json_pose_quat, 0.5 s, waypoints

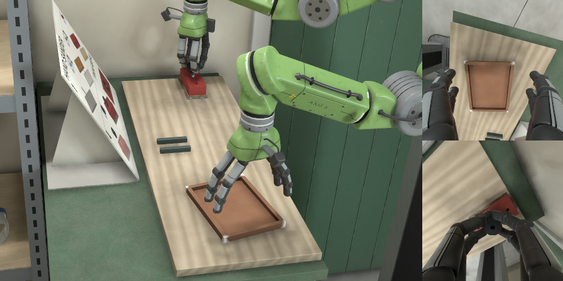R 453 -407 86, 1 0 -100, -55 -84 0, 0, tips 19 -5 145, 18 5 145, -18 18 146, -18 -18 147. L 477 197 104, 0 0 -100, 98 20 0, 126, tips 18 74 147, 18 -74 147, -18 -74 147, -18 74 147. Base. Camera 849 1221 870, -23 -82 -52, -97 24 6
{"right": {"position": [0.453, -0.407, 0.086], "rotation": [0.001, 0.958, -0.286, 0.003], "gripper": 0.000, "thumb": [0.019, -0.005, 0.145], "index": [0.018, 0.005, 0.145], "middle": [-0.018, 0.018, 0.146], "ring": [-0.018, -0.018, 0.147]}, "left": {"position": [0.477, 0.197, 0.104], "rotation": [0.000, -0.631, -0.776, 0.001], "gripper": 0.126, "thumb": [0.018, 0.074, 0.147], "index": [0.018, -0.074, 0.147], "middle": [-0.018, -0.074, 0.147], "ring": [-0.018, 0.074, 0.147]}, "base": [0.000, 0.000, 0.000]}

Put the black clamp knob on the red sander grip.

{"right": {"position": [0.452, -0.407, 0.085], "rotation": [0.001, 0.959, -0.282, 0.002], "thumb": [0.018, -0.002, 0.143], "index": [0.018, -0.001, 0.142], "middle": [-0.018, 0.007, 0.142], "ring": [-0.018, -0.007, 0.143]}, "left": {"position": [0.478, 0.196, 0.104]}}
